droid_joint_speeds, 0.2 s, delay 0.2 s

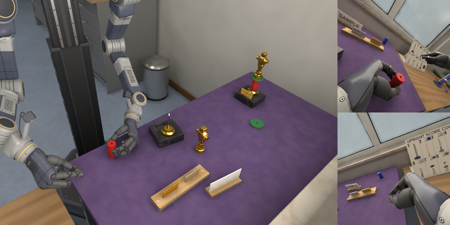R joints 55 12 -49 90 57 -54 11, 532 -124 141, 14 81 -57, 99 -17 0, 0, tips 13 38 124, 18 49 125, 6 44 68, -10 41 60, -21 40 55. L joints 14 -22 -14 81 105 -36 -44, 389 16 38, 27 -92 -28, -96 -28 -1, 24, tips 16 -26 124, 24 -65 125, 7 -66 125, -10 -42 56, -22 -42 51. Torso joints 665. Base. Camera 1041 -137 774, -66 38 -65, 47 88 5

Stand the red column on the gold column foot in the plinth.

[-0.01, 0.01, 0.00, -0.01, 0.00, 0.01, 0.01, 1.00, 0.000, -0.006, 0.002, 0.000, 0.000, 0.000, 0.000, 0.000, 0.000, 0.000, 0.000, 0.000, 0.000, 0.000, 0.000, 0.03, 0.03, -0.03, -0.07, 0.05, -0.01, -0.07, 0.90, 0.000, 0.000, 0.000, 0.000, 0.000, 0.000, 0.000, 0.000, 0.000, 0.000, 0.000, 0.000, 0.000, 0.000, 0.000, 0.000, 0.000, 0.000, 0.00]
